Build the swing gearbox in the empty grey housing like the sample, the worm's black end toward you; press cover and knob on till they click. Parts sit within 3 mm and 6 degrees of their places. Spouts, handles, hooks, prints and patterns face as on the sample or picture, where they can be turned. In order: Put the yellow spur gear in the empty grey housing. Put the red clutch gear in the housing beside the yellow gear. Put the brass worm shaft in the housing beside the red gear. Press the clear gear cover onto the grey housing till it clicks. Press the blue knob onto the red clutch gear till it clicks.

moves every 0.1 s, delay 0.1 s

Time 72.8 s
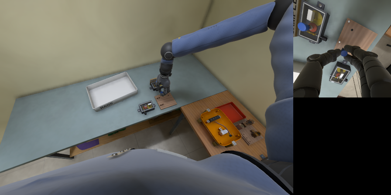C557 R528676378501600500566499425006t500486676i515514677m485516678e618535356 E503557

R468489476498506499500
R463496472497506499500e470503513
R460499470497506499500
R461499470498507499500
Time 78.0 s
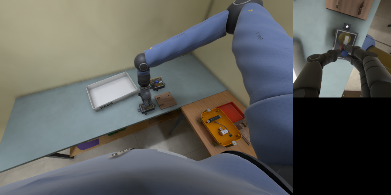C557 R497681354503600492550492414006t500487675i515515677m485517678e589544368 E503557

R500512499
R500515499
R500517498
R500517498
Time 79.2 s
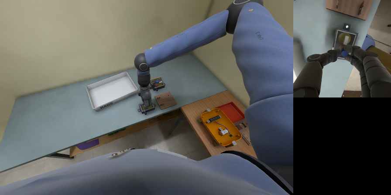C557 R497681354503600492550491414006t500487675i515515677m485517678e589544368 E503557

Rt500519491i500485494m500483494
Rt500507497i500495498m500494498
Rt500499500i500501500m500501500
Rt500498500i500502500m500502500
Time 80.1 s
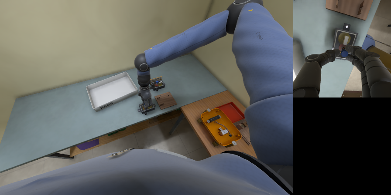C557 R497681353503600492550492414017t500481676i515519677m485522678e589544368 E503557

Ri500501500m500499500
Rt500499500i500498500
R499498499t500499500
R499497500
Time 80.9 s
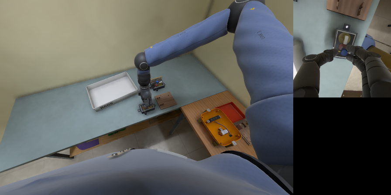C557 R497679354503600492550492414024t500476676i515522678m485523678e589542368 E503557

R503486492505500502500
R502490493505500501500
R501495496
R499498499
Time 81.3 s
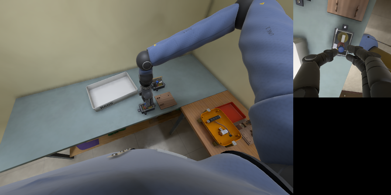C557 R498673351500600499550499414024t500476676i515522678m485523678e592539367 E503557

R499499499500500500500
R499499499
Rt500504500i500496500m500496500
Rm500495500
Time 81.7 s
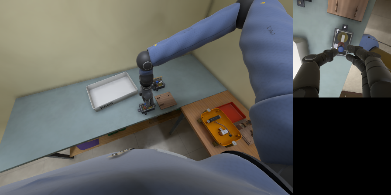C557 R498673351500600500550500414024t500476676i515522678m485523678e593538366 E503557

Rt500505500i500495500m500495500
Rt500505500i500495500m500495500
Rt500504500i500495500m500495500
Rt500504500i500495500m500495500
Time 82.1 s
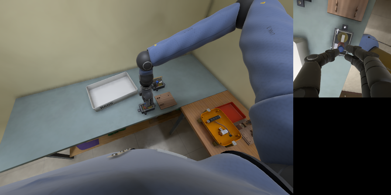C557 R498673351500600500550500414014t500482676i515517678m485518678e593538367 E503557

Rt500504500i500495500m500495500
Rt500504500i500495500m500495500
Rt500504500i500495500m500495500
Rt500504500i500495500m500495500
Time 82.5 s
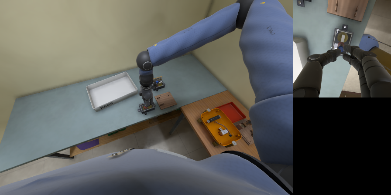C557 R498673351500600500550500414003t500486676i515512678m485512678e593538367 E503557

Rt500502500i500499500m500499500
Rt500503499i500497499m500497499
Rt500507497i500494498m500494498
Rt500511495i500491496m500491496
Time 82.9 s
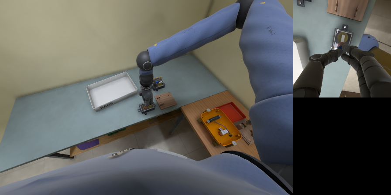C557 R498673351500600500550500414000t500491676i515507678m485508678e593538367 E503557

hold
Rt500503499i500497499m500497499
R499501499t500499501i500501501m500500501
R499503499
R499504499i500499500
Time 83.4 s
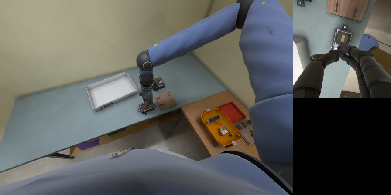C557 R498673351500600500550500414000t500493675i515505677m485506677e593539367 E503557

R499504499t500501500
R499504499
R499503499
R499503499500499500500e500500500
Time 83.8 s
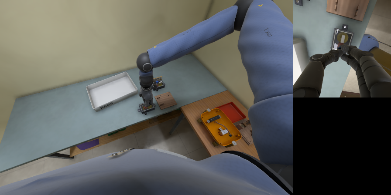C557 R498675351500600500550500414000t500492676i515506678m485506678e593541367 E503557

R499503499i500499500e500500500
R499499499t500504499i500497499m500497499e504505499
R499498499500501500500t500507497i500494497m500494497e505505499
Rt500506498i500495498m500495498
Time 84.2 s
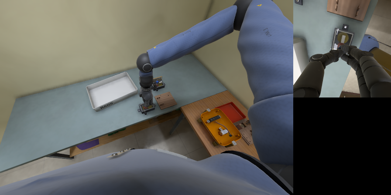C557 R498675351500600500551500414000t500493676i515506678m485506678e592540367 E503557

R499499499t500504498i500496498m500496498
Rt500505498
Rt500504498
R499499499t500502499i500498499m500498499
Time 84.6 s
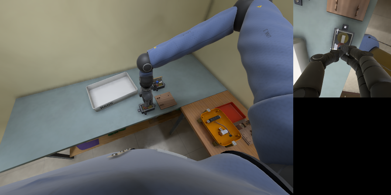C557 R498676351500600500550500414000t500494676i515505677m485505678e593541367 E503557

Rt500499500i500500501m500500499
Ri500499500m500499500
Rt500501500i500499500m500499500
Ri500499499
Rt500501500
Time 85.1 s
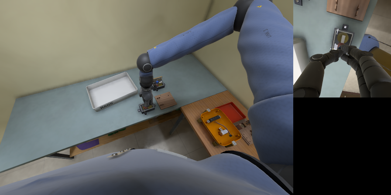C557 R498676351500600500550500414000t500493676i515506678m485506678e593541367 E503557

R499502499m500500499
R499506499500499500500
R499509499t500501499m500498499
R500513498t500506498i500494498m500494498
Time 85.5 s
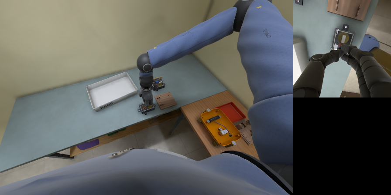C557 R498676352499600501551501414000t500494675i515506678m485507678e593541367 E503557

R500516497t500508496i500491496m500491496
R501517496499500499500t500507498i500490496m500489496
R501518496i500492496m500490496
hold
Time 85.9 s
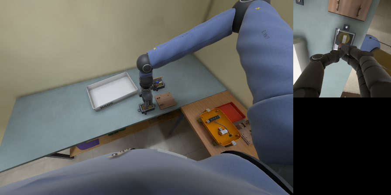C557 R498677353499600501551502414000t500496673i515506678m485507678e592542368 E503557

hold
hold
R501508496t500504500i500494498m500492497
R501500496t500494502i500503499m500501498
R501496497t500483504i500513501m500512500
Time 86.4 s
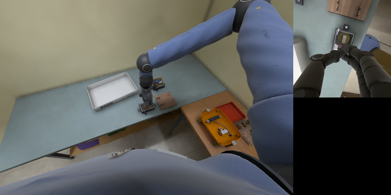C557 R498677352500600501551501414000t500496673i515506678m485507678e592542367 E503557

R500493497t500480503i500516500m500516500
R498492499t500482502i500514501m500514501
R497494501499500499500t500492501
R497497503
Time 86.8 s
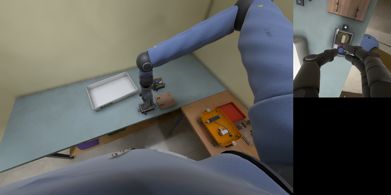C557 R498674351500600500551500414023t500476676i515521678m485521678e593541367 E503557

R497500503
hold
R499499500
hold
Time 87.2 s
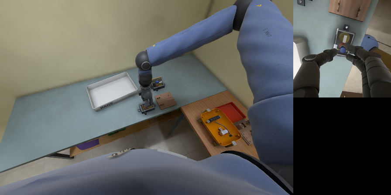C557 R498674353501600499551499414026t500475677i515523678m485523678e592540367 E503557

R499499499
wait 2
R499502499
R499506498
R499509498
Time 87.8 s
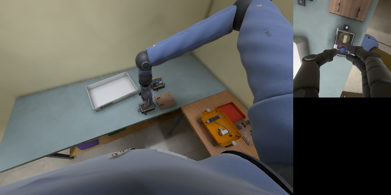C557 R497675353501600499551499414026t500475677i515523678m485523678e592541367 E503557

R499511499e499507501
R499510499
R498507499
hold
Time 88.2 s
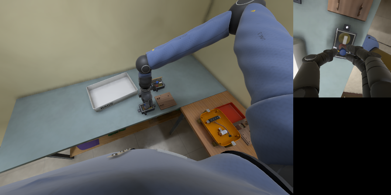C557 R497681353501600499551499414026t500475677i515523678m485523678e591545367 E503557

R499500499
hold
hold
Rt500505500i500496500m500496500
Rt500506500i500495500
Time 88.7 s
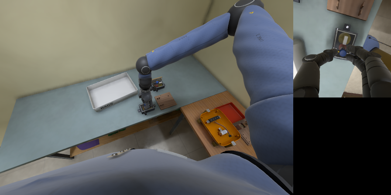C557 R497682353501600499551499414026t500475677i515523678m485523678e591546368 E503557

Rt500506500i500495500m500495500
Rt500506500i500495500m500495500
Rt500506500i500495500m500495500
Rt500506500i500495500m500495500
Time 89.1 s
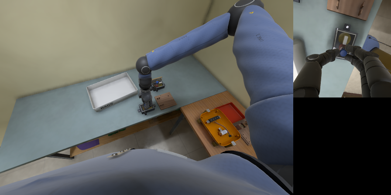C557 R497682353501600499551499414013t500482677i515517678m485518678e591546368 E503557

Rt500502499i500499500m500499500
Rt500506497i500496498m500496498
Rt500510495i500493497m500493497
Rt500513494i500491496m500490496
hold
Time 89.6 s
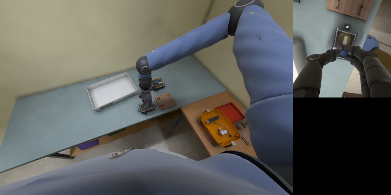C557 R497682353501600499551499414010t500484677i515516678m485517678e591546368 E503557

Rt500512495
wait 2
R499498499
R499497499
R499496499
hold
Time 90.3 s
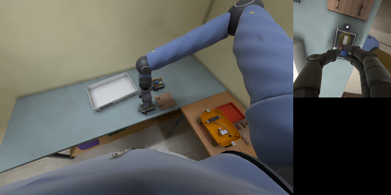C557 R497682353501600499551499414009t500485676i515515678m485517678e591546367 E503557

hold
hold
R499498501497500500500
R499497502495500500500
R499498501496500500500
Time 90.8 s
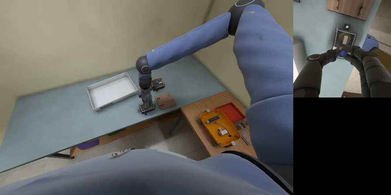C557 R497681353501600497551497414009t500485676i515515678m485517678e591545367 E503557

hold
hold
hold
hold
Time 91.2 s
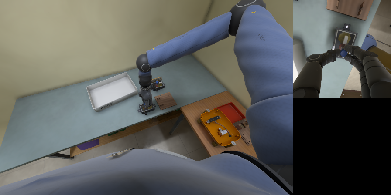C557 R497681353500600494551494414009t500485676i515515678m485517678e592546367 E503557

R499501499
R499503499
R499504499500500499500
R499502499
R499500499
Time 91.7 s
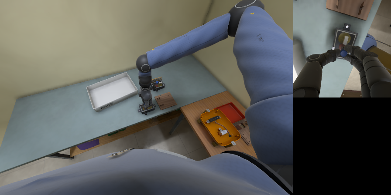C557 R497682353501600494551494414009t500485676i515515678m485517678e591547367 E503557

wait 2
Rt500506498i500496499m500495498
Rt500501500i500499500m500499500
Rt500498500i500502500m500502500
Rt500497500i500503500m500503500
Rt500496500i500504500m500504500
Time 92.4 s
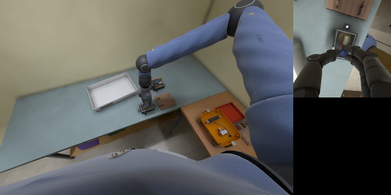C557 R497682353501600494551494414011t500484677i515516678m485518678e591547368 E503557

Rt500491500i500509500m500508500
Rt500484500i500517500m500517500
Rt500479500i500521500m500520500
Ri500516500m500515500
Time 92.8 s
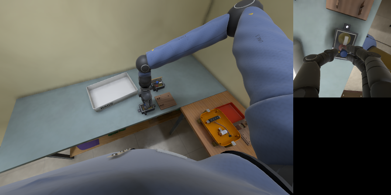C557 R497683353501600494551494414029t500474677i515525678m485526678e591547367 E503557

hold
Ri500503500m500502500
hold
hold
R499497499
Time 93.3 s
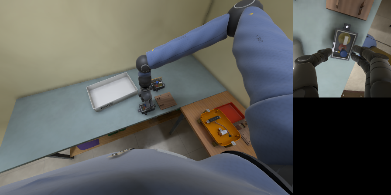C557 R497683353501600494551494414060t500459677i515540678m485540678e591547368 E503557

R499494499
R499492499
R499488499
R499482499
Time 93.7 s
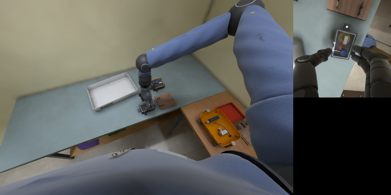C557 R497681353501600494551494414060t500459677i515540678m485540678e591545367 E503557

R499475498
R500468496e507476497
R502464492
R503462489
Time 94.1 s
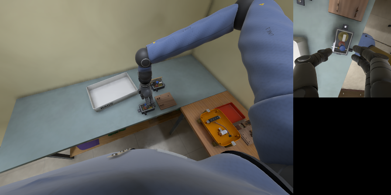C557 R498671352501600494551494414060t500459677i515540678m485540678e593538366 E503557

R503466487
R503472488
R502480491
R501487494
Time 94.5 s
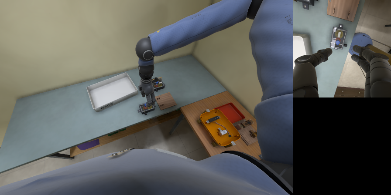C557 R499656348501600494551495414060t500459677i515540678m485540678e596528364 E503557

R500493497
R499497498
hold
hold
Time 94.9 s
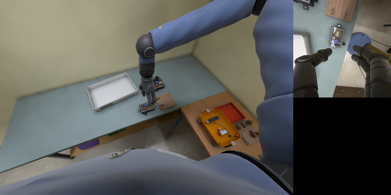C557 R500653346501600494551494414060t500459677i515540678m485540678e597526364 E503557

hold
hold
hold
hold
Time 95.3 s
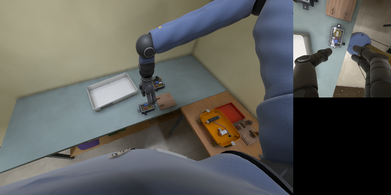C557 R500653346501600494551494414060t500459677i515540678m485540678e597526364 E503557

hold
hold
hold
hold
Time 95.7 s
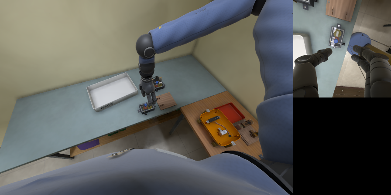C557 R500653346501600494551494414060t500459677i515540678m485540678e597526364 E503557

done
